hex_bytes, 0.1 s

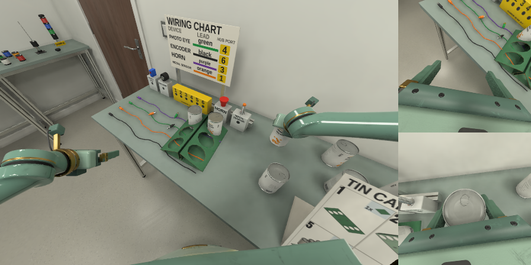R 359 430 420, 34 69 63, 88 -1 -47, 74. L -349 429 283, 0 74 67, 100 0 0, 106. Base. Camera 1447, 0 75 66, 100 0 0

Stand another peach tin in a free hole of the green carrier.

77F71A7708837F77A06AC800800800800800800099800800800
